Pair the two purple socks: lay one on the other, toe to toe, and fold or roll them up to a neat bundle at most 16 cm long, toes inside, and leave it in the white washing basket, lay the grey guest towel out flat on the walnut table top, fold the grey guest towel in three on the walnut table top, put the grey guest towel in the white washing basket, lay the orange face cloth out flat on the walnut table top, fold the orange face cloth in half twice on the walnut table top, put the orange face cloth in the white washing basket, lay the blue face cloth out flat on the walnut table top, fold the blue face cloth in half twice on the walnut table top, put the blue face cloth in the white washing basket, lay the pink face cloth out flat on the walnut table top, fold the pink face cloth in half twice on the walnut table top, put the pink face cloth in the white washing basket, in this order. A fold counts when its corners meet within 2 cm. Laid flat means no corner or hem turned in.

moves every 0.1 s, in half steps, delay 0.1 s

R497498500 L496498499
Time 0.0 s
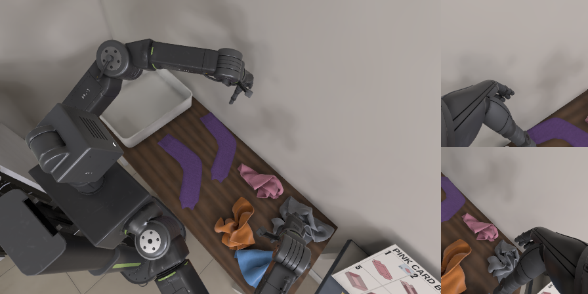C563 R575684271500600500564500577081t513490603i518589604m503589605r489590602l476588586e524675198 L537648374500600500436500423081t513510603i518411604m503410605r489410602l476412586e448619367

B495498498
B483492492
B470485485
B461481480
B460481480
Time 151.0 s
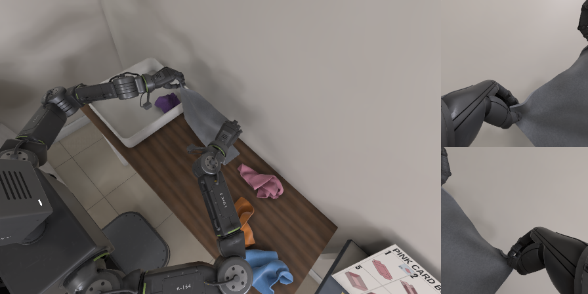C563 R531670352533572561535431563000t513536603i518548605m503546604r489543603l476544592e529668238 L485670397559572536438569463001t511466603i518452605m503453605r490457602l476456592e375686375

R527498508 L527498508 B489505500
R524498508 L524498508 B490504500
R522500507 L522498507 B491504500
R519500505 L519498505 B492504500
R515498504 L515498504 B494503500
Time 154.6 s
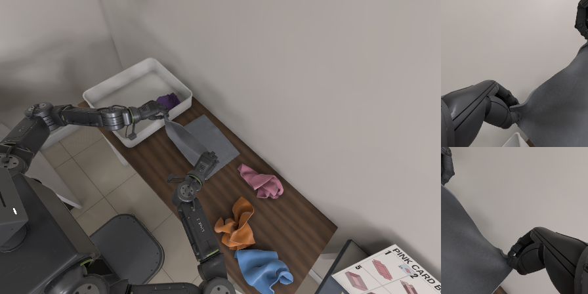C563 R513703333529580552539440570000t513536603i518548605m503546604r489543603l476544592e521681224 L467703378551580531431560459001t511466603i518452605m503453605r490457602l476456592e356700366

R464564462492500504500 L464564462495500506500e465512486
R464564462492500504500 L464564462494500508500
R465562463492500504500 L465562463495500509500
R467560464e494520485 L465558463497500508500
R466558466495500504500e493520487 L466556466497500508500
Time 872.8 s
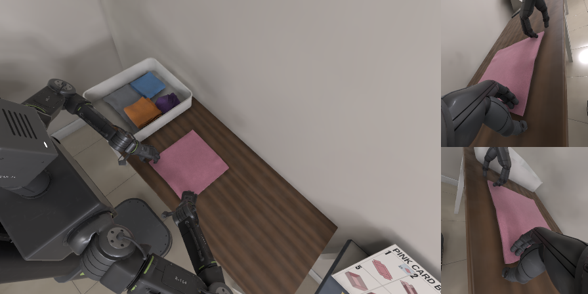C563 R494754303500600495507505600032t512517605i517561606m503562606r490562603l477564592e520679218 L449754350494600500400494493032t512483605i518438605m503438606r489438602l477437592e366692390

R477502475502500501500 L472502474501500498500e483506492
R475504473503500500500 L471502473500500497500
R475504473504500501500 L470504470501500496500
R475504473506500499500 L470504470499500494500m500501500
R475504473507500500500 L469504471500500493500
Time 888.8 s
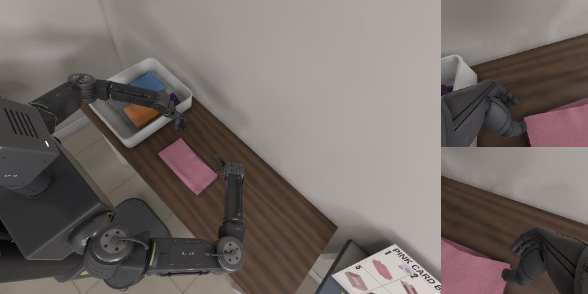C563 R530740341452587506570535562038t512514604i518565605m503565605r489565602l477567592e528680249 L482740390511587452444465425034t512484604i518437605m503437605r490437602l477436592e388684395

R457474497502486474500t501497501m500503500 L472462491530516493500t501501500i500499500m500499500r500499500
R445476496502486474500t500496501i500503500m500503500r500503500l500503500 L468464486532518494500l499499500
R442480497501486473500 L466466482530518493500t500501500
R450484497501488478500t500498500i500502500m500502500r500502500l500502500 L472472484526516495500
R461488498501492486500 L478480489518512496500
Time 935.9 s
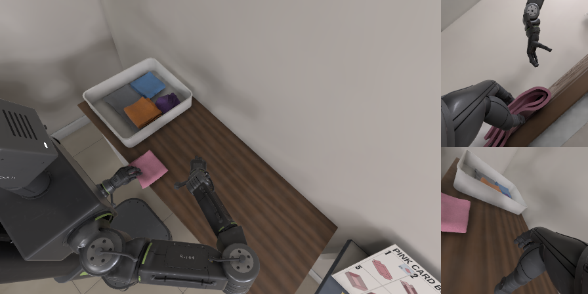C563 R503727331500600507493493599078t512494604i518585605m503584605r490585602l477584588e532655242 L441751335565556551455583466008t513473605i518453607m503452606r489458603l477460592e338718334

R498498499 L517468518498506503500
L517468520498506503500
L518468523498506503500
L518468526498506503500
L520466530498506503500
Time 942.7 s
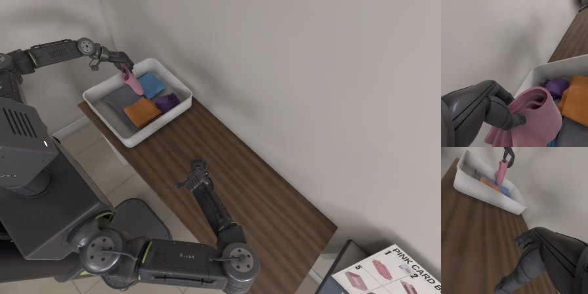C563 R502727331500600507493493599078t512494604i518585605m503584605r490585602l477584588e532655242 L417714450526596508409528471008t514475606i518454606m503455605r489461602l477460592e336664386

Le504538495
Le503548490
Le507554490
Le510560487
L498500499e516560489
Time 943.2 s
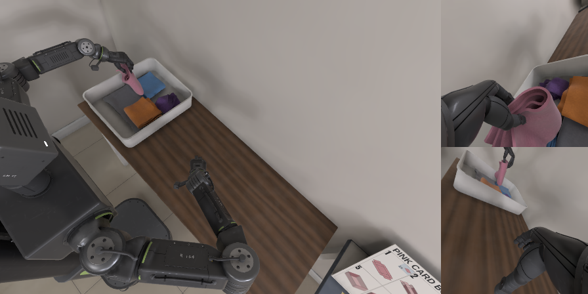C563 R502727331500600507493493599078t512494604i518585605m503584605r490585602l477584588e532655242 L417714450527596508409528471008t514475606i518454606m503455605r489461602l477460592e336674384

L500506503500502500500e520552493
L502512504500506500500
L505520506500510500500
L505524506499510502500
L504524505497508500500
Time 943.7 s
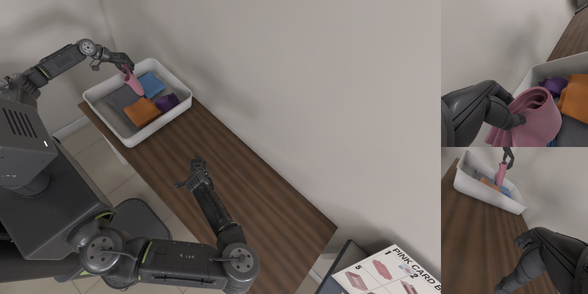C563 R502727332500600507493493599078t512494604i518585605m503584605r490585602l477584588e532655242 L417718452527596506407528475008t515475606i518454606m503455605r489461602l477460592e341683384

L499520502
L495518496498502499500
L488516489497498498500
L482514484495496496500
L478512479495494496500
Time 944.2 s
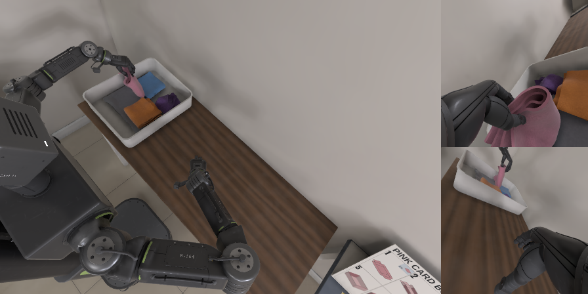C563 R502727331500600507493493599078t512494604i518585605m503584605r490585602l477584588e532655242 L415722450529596504408529474008t515475606i518454606m503455605r489461602l477460592e342685383

L475512476495494496500
L477512475495494496500
L477512478497494498500
L478512479497494498500
L480514480497494498500
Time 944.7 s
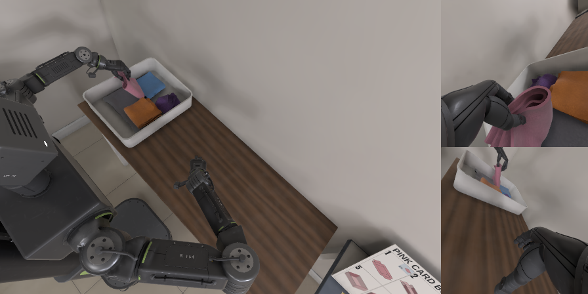C563 R502727331500600507493493599078t512494604i518585605m503584605r490585602l477584588e532655242 L411725446531595503410530469008t514475606i518454606m503455605r489461602l477460592e335685379

L480514480495494496500
L480514480495492496500
L480514480496492495500e479498482
L481514478498494496500e480500480
L480514480498494496500e481504478
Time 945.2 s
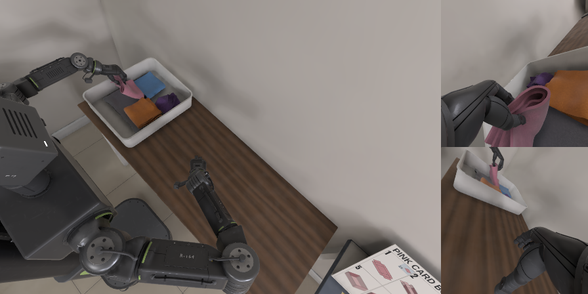C563 R502727331500600507493493599078t512494604i518585605m503584605r490585602l477584588e532655242 L406729442534594502413532463008t514475606i518454606m503455605r489461602l477460592e330685374

L480516480500492497500e482508477
L480516480500492497500e484508478
L483516480500492497500
L482516481500492497500
L482518481500492497500
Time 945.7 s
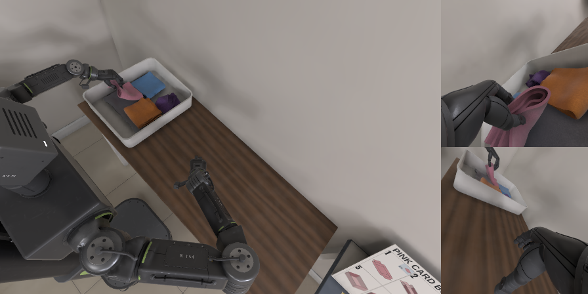C563 R502727331500600507493493599078t512494604i518585605m503584605r490585602l477584588e532655242 L403732438536593504416534458008t514475606i518454606m503455605r489461602l477460592e327687368

L483518482500492497500
L485518484500492497500
L486514485
L490510487501496498500
hold
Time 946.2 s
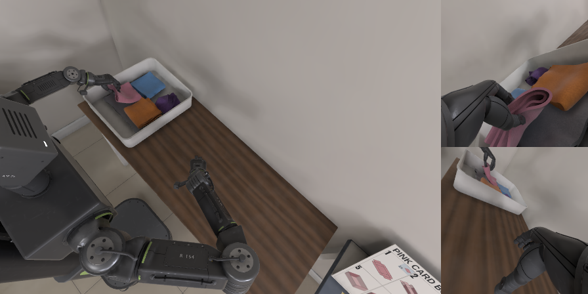C563 R502727331500600507493493599078t512494604i518585605m503584605r490585602l477584588e532655242 L400736435538593505419536454008t514474606i518454606m503454605r489461602l477460592e324690363

L498502496500498500500
hold
hold
L496502495501498498500
L493506492504494498500
L490514487507490498500
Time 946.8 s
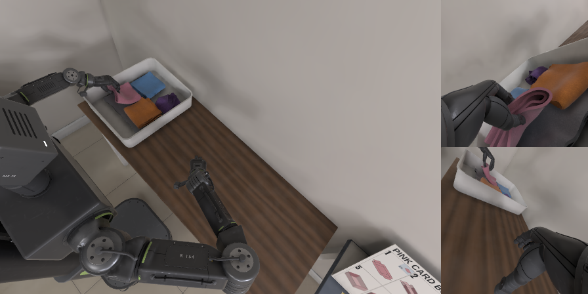C563 R502727332500600507493493599078t512494604i518585605m503584605r490585602l477584588e532655242 L399737435538592507420537453008t513474606i518454606m503454605r489460602l477460592e324691362

L488522483511486498500
L486526482512484497500
L486526482514484495500
L488522486512488497500
L491516488508492499500
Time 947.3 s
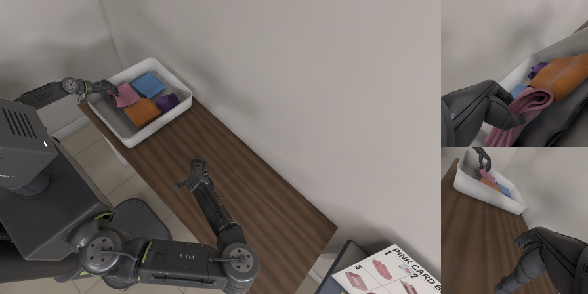C563 R502727331500600507493493599078t512494604i518585605m503584605r490585602l477584588e532655242 L396742432539590518426542448008t513474606i518454606m503454606r489460602l477460592e322696353

hold
L498502496
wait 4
L500500497t501480494i499511496r501501499l500499500
Lt500486496i499506498m500502499r500497500l500497500
L498500496t500494498i500496499m500497499r500493500l499492500
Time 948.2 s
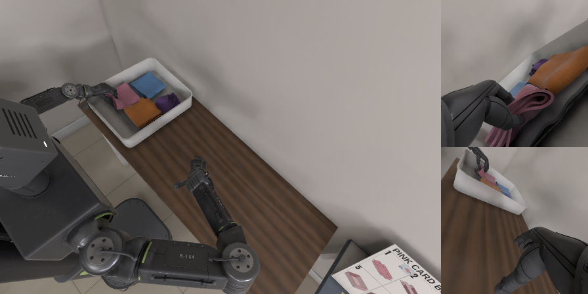C563 R502727331500600507493493599078t512494604i518585605m503584605r490585602l477584588e532655242 L396744432538590522427544447008t513475606i518454607m503454606r490459602l477460592e322696351

L496500495t500497499m500496500r500493500l500491500
L496500495499500502500i500497498m500496499r500492500l500490500
L496500495t499499499i499497499m500496500r500493500l500494500
L496498495499500502500t499500499i499496499m501496500r500494500l500494500
L495498494499500502500t499501499i499496499m501496500l500495500e492488504
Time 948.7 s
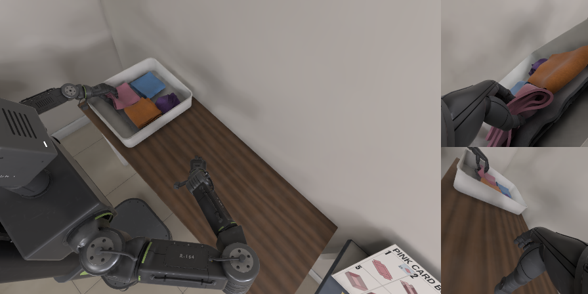C563 R502727331500600507493493599078t512494604i518585605m503584605r490585602l477584588e532655242 L395744431538590521427543447015t513474605i517446605m503446605r489447602l477447592e322696351

L495498494t500503499i500495499m501495500r500496500l500495500
L493498492498500503500t500504499i500498500m500497500
L493496492498500503500t500505499i501498501m499497500r500496500l500496500
L492494491496500505500t500503500m499499500
L492492491t500503501i500498501m500498500r500497500l500497500
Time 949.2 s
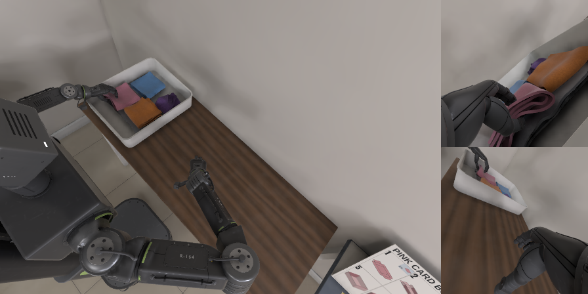C563 R502727331500600507493493599078t512494604i518585605m503584605r490585602l477584588e532655242 L394744430536591520426541446025t512479604i518442605m503442605r489442602l477440592e320693352

L491492488496500505500m500499500
L490490487i500498500m500498500r500498500l500498500
L490486487496500505500m500499500
L490486490
L492488491
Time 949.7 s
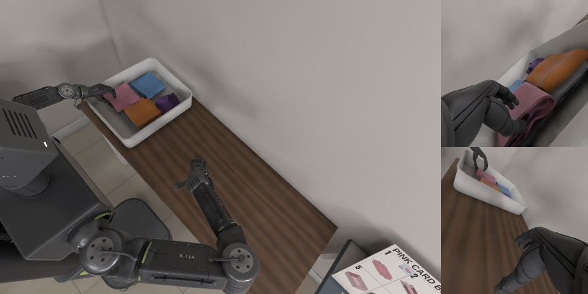C563 R502727331500600507493493599078t512494604i518585605m503584605r490585602l477584588e532655242 L392742428533593517425537445030t512482605i518439605m503440605r489439602l477437592e317688352

L495492494499500502500
hold
hold
hold
L500492497t500501500i500499500m500499500r500499500l500499500
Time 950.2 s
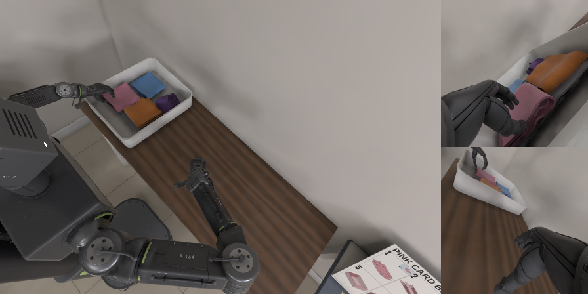C563 R502727331500600507493493599078t512494604i518585605m503584605r490585602l477584588e532655242 L391741427532593517425536445030t512482605i518439605m503440605r489439602l477437592e316687351

L500480497499502502500t500502500i500498500m500498500r500498500l500498500
L501462498498502503500t500504500i500497500m500497500r500497500l500497500
L503448500496502505500t500502500i500499500m500498500r500498500l500498500e494480508
L504442498496502505500t500505500i500496500m500496500r500496500l500496500e497492500
L505442496498502506500t500502500i500498500m500498500r500498500l500498500e501504496
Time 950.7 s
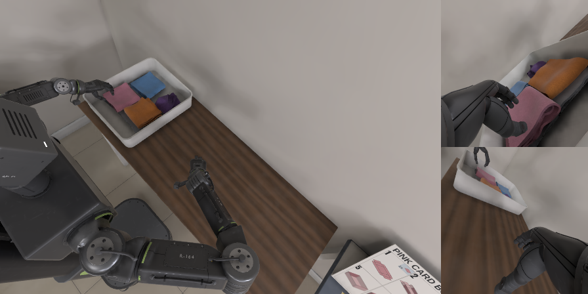C563 R502727331500600507493493599078t512494604i518585605m503584605r490585602l477584588e532655242 L391732427530594514423532445038t512486605i518435606m503435605r489435602l477433592e315683352

L504444495498502506500t501506500i500494500m500495500r500495500l500495500e501502498
L504450495496502505500t501502500i500498500m500498500r500498500l500499500e500502500
L502452494498502503500t500506500i500494500m500494500r500494500l500494500e500498503
L503454492499502504500t500502500i500498500m500498500r500498500l500498500e502502501
L502458491499502504500t500507500i500494500m500493500r500494500l501497500e502500501
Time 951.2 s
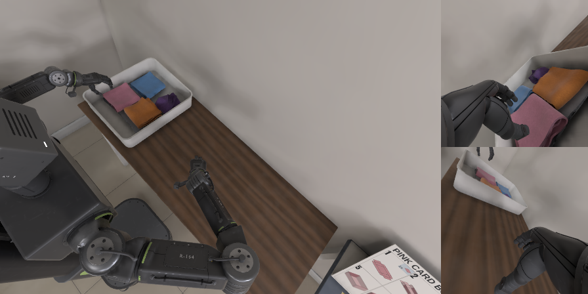C563 R502727331500600507493493599078t512494604i518585605m503584605r490585602l477584588e532655242 L392722426526596512421529446049t512491605i518429606m503430605r489429602l477426592e315684352

L503460490499502504500t500502500i500498500m500498500r500498500l500499499
L502462487499504504500t500507500i500494500m500493500r500493500l500494498
L502462487t500503500i500497500m500497500r500497500e502502501
L502464487t500507500i500493500m500494500r500493500l499492497e503504500
L502464487500502503500t500504500i500497500m500497500r500497500l499495498e500502500
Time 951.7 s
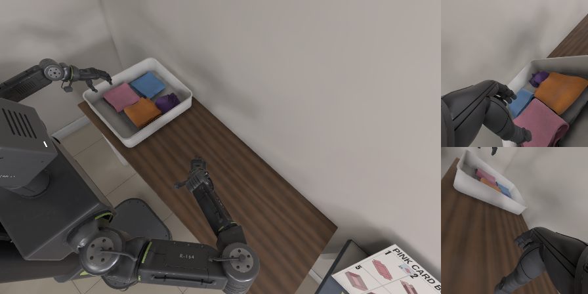C563 R502727331500600507493493599078t512494604i518585605m503584605r490585602l477584588e532655242 L393713423524596511419526447066t512500605i518421606m503422606r489421603l477422591e315684351

L502466484t500506500i500494500m500494500r500494500l499494497
L502468481500502503500
L502468481500502503500t500505499i500495499m500494499r500494500l500494497e502508497
L500468480m500496500e506518495
L500470480502502501500t500505499i500495499m500495500r500495499l499493497e508520493
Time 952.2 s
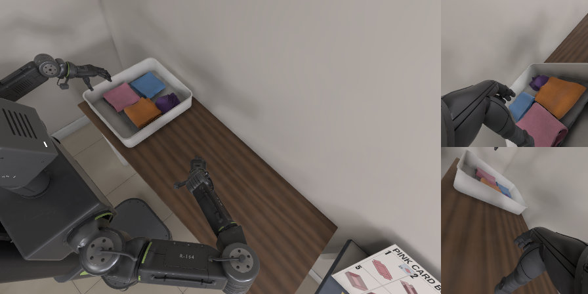C563 R502727331500600507493493599078t512494604i518585605m503584605r490585602l477584588e532655242 L393706420522597511418525448080t512507604i518415605m503414605r489414603l478418589e315685351

L501474478503504502500t500502500i500498500m500499500r500499499l499496498e502508494
L500480483t500503500i500498500m500497500r500497500l499495497
L501486486
hold
hold
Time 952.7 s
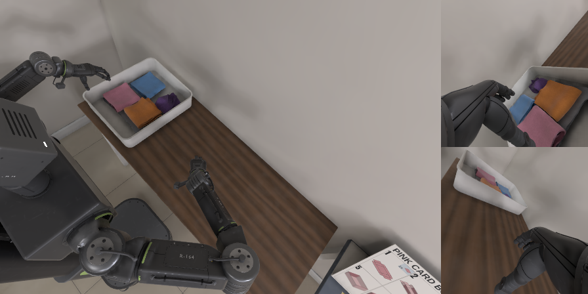C563 R502727331500600507493493599078t512494604i518585605m503584605r490585602l477584588e532655242 L393703417521597512417524450081t512510603i518413605m503411605r489410602l477415587e315686349

hold
hold
hold
hold
hold
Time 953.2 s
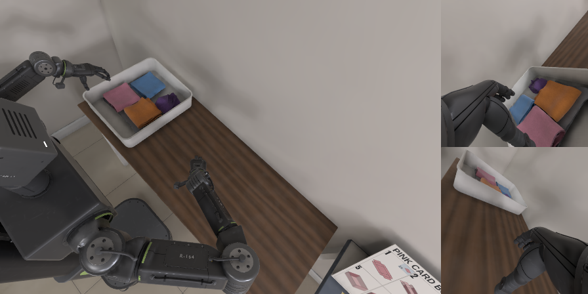C563 R502727331500600507493493599078t512494604i518585605m503584605r490585602l477584588e532655242 L393703417521597512417524450081t512510603i518413605m503410605r489410602l477414587e315686350

hold
hold
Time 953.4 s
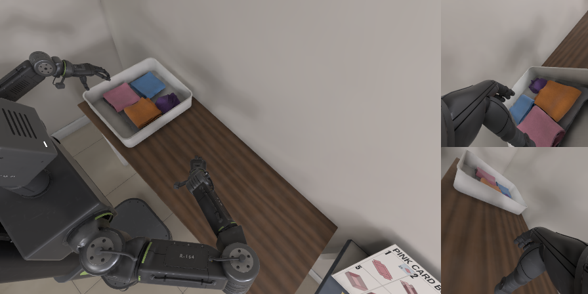C563 R502727331500600507493493599078t512494604i518585605m503584605r490585602l477584588e532655242 L393703417521597512417524450081t512510603i518413605m503410605r489410602l477414587e315686350

hold
hold
hold
hold
hold
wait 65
done
